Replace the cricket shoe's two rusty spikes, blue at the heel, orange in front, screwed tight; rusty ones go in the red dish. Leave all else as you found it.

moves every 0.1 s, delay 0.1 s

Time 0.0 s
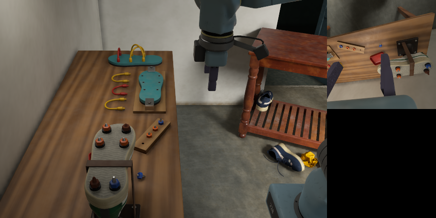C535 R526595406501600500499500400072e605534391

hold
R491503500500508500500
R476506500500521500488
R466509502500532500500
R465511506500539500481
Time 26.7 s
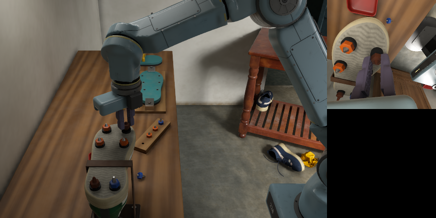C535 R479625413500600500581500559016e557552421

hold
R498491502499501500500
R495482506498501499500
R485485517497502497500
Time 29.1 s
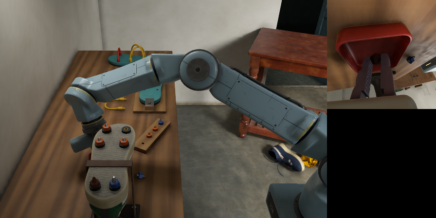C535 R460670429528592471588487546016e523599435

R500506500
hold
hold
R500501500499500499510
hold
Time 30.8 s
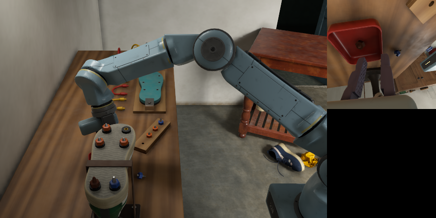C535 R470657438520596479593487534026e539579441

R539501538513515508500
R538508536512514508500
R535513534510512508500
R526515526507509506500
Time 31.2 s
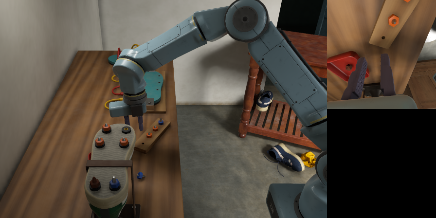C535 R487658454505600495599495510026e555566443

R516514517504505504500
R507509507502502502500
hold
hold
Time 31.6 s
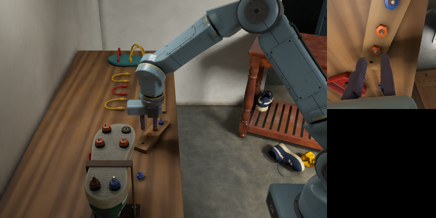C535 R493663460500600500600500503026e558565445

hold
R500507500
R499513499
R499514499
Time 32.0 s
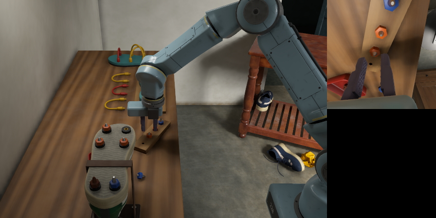C535 R493666460500600500600500503026e557566445

R500512499
R501509500
R500505500500500500492
R497502500
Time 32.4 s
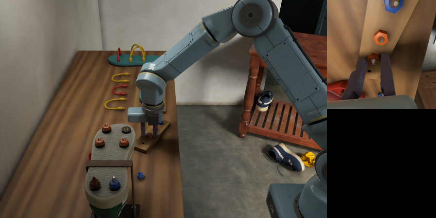C535 R493670459500600500600500503025e555568446

R496501500500500500475
hold
R499500500
hold
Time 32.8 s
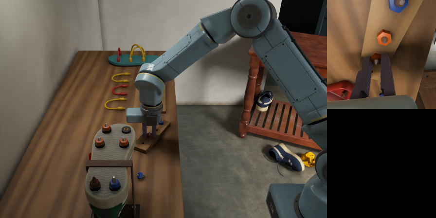C535 R492670459500600500600500503016e554569446

hold
hold
R500487499500498500500
R500473497500495500500
R498460490500489500500
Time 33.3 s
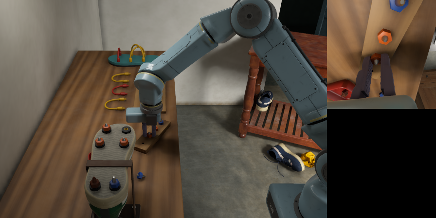C535 R492666459500600500600500506016e556566445

R496452482500481500500
R494448474500475500500
R493452470500473499500
R492455467500471499500
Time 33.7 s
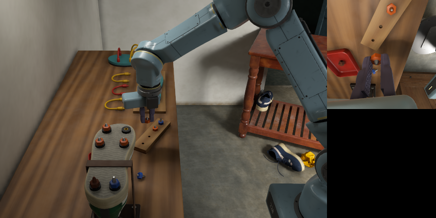C535 R490645450500600500593500536016e562557437

R490456464499470500500
R489460461499470500500
R487466459500470500500e497495487
R485472453500472500500e492499487
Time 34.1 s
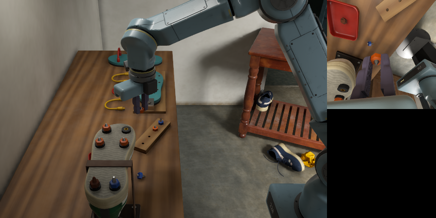C535 R485627434500600500568500573016e563553430

R484483453500477499500e486502487
R485495460500482499500
R489504473500489500500
R495505487500495500500
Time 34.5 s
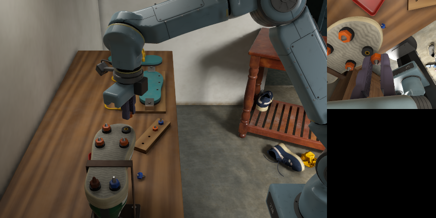C535 R479621416501600500541500591016e557554426

hold
hold
hold
hold
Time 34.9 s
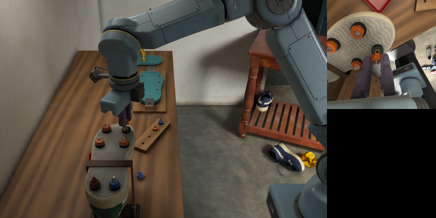C535 R478622414501600500539499592016e557554425

hold
R501505500
R501510499499500501500
R500510499
R500506500500502500500
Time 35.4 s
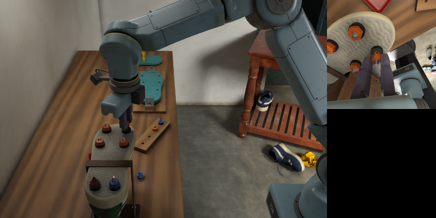C535 R478625414500600500539500592016e557555426

R501503499500513500500
R501501499500527500500
R502501498500539500500
R502501498500547500500
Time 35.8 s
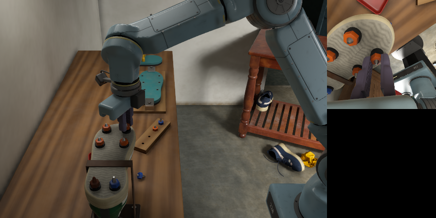C535 R479626413500600500563500578016e557553423

R501501497500552500500
R501501497500553500500
R500501497500552500500
R499501497500554500500
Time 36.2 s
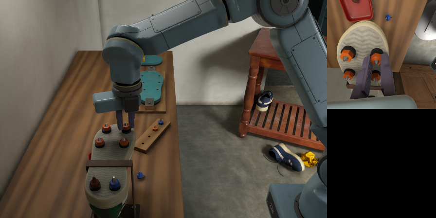C535 R480626412500600500599500511016e557551417

R499501497500553500500
R498501497500554500500e498499491
R497501498499553500500
R497501498499552500500
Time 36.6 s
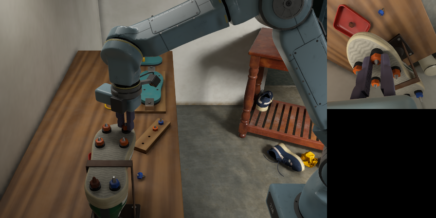C535 R479626410500600500576500435016e556550412

R496501499500553500500
R496501499500553500500
R496501500500553500500
R496501501500554500500
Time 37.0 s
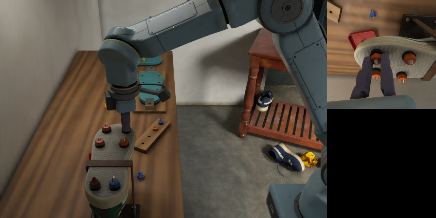C535 R478626410500600500506500400016e555550407

R496501502500553500500
R497501502500553500500
R497501503500553500500
R498501503500554500500
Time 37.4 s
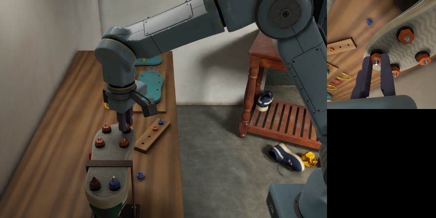C535 R476626410500600500432500426016e553550402

R498501504500554500500
R499501504500554500500
R500501504500554501500
R501501504500556501500e499500493
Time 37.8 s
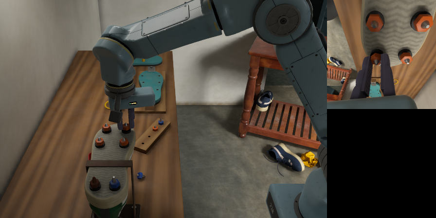C535 R476626412500600500400500500016e552550397

R501501504500556500500
R502501504500556500500
R503501503500556501500
R503501502500556501500
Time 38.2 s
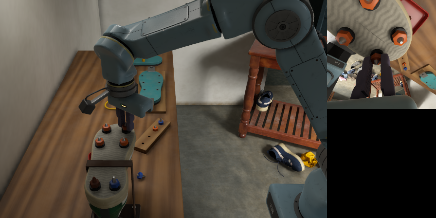C535 R476626413500600500433500575016e551551393

R503501502500556500500
R503501501500556500500
R503501500500554501500
R503501500500544501500
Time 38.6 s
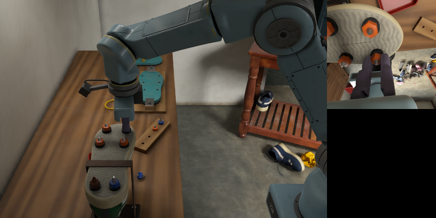C535 R478626414500600500513500599016e551551387

R502501500500531500500
R501501500500517500500
hold
hold
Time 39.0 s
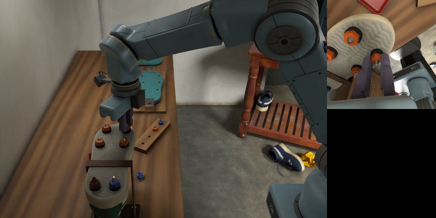C535 R479626413500600499550500587016e551551385

R500501500500499500510
hold
hold
hold
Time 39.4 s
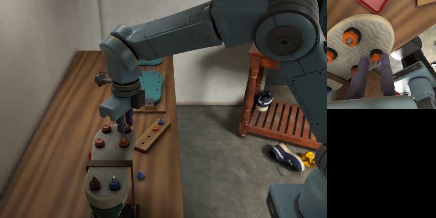C535 R479627414500600499550500587026e551551385

R499500500500498500500
R500499502500490500500
R499499505500480500500
R498499504501465500500
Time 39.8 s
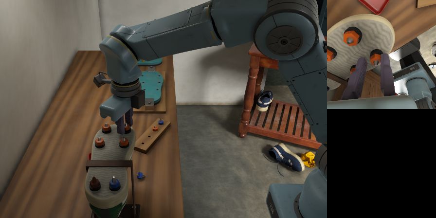C535 R479626414500600499540500591026e551551386

R495500501500451500500e501498516
R494500500500446500500e500499517
R494500500500445500500e499501514
R495500497500446500500e499501512
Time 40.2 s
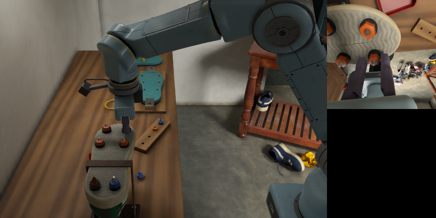C535 R477626415500600500469500595026e551551392

R495500496500444500500e500501512
R496500496500445500500
R497500495501445500500
R499500495501445500500
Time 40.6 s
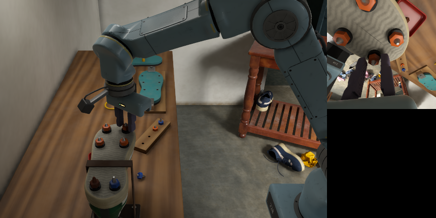C535 R475626413500600500408500539026e551551397

R500500494500446499500
R501500494500445499500
R502501494500445500500
R503500495500445500500
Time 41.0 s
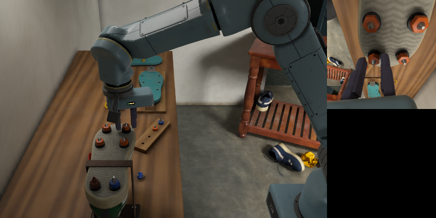C535 R475626411500600500409500458026e552551401

R504500496500445500500
R505500497500446500500
R505500498501448500500
R505500499501448500500e506499513
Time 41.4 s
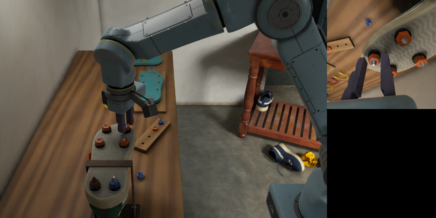C535 R477626409500600500470500405026e554550405

R506500500500448500500
R506500502500448500500
R505500502500447500500
R504500503500448500500
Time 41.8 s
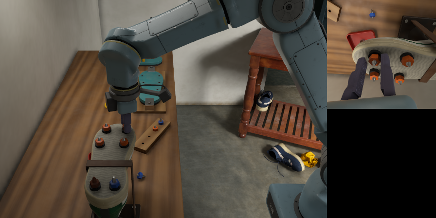C535 R479626409500600500548500412026e557550411

R504500504500448500500
R503500505500448500500
R502500506500447500500
R501501506500447500500
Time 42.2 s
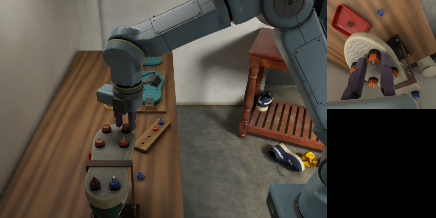C535 R481626411500600500596500473026e558550416

R500500505500447500500
R498500505500449500500
R497500505500449500500e498507517
R497500504500452500500e498507517
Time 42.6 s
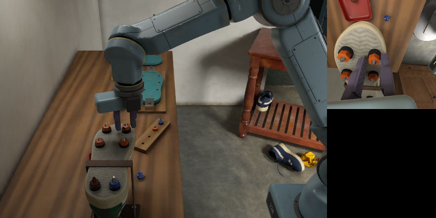C535 R480626413500600500587500550026e558553422

R497500503500461500500
R498500501500474500500
R499500501500487500500
hold
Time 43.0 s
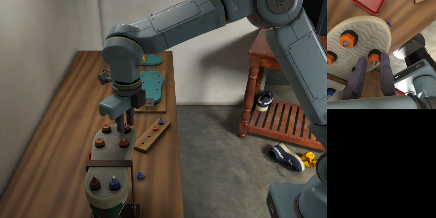C535 R479626414500600500551500586026e557554426

hold
R499500498500500500492
R498500496500499500474
hold
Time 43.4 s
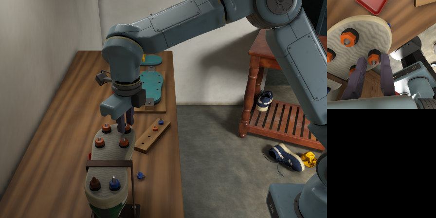C535 R479626414500600500549500587020e556555426

hold
hold
R500500500500502500500
R501500500500513500500
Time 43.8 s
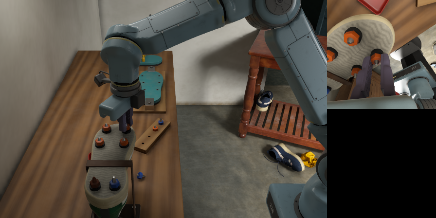C535 R479626413500600500549500587016e556555425

R501500499500526500500
R502500498500539500500
R502500497500549500500
R501500497500552500500
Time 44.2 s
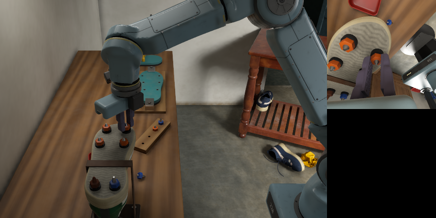C535 R479626413500600500583500556016e557552421

R501500497500552500500
R500500497500551500500
R499500497500553500500
R499500497500552500500
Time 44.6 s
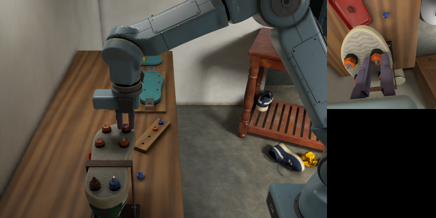C535 R480626411500600500598499480016e557551415

R498500497500551501500
R497500497500553500500e498499491
R497500498500553500500
R496500499500552500500
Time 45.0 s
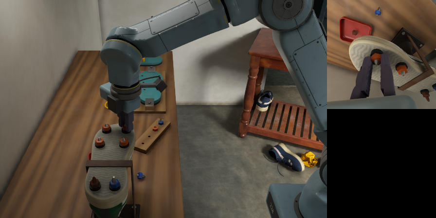C535 R479626410500600500554500416016e556550410

R496500499500552500500
R496500500500553500500
R496500501500554501500
R496500501500554501500
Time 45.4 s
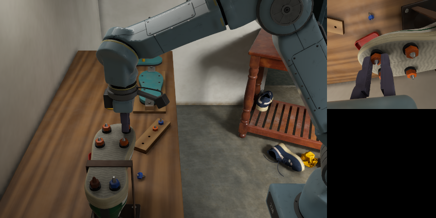C535 R477626410500600500477500403016e554550405

R497500502500554500500
R497500503500554500500
R498500503500554500500
R498500503500555501500
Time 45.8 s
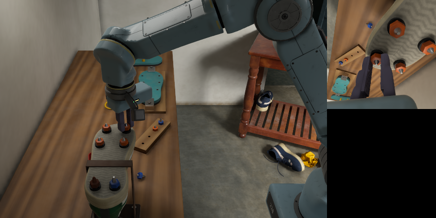C535 R476626411500600500412500452016e552550400

R499500503500554501500e499501493
R500500504500554500500
R501500504499555500500
R501500503500554501500
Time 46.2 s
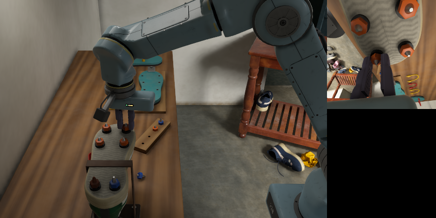C535 R476626412501600500405501532016e551551396

R502501503500556501500
R503501502500554500500
R503501502500554500500
R503501501500555501500
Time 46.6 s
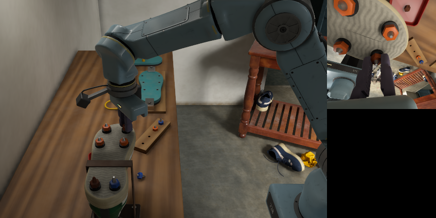C535 R477626414501600500461501592016e551551391

R503501500500554501500
R503501500500550500500
R502501499500538500500e500499493
R501500500500525501500
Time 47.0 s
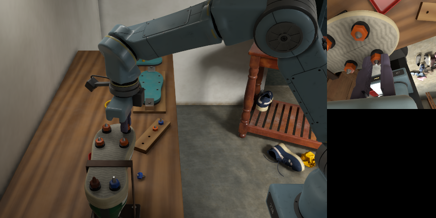C535 R478626414500600500536500593016e551551386

R501500500500511501500
R500500500500503500510
hold
hold
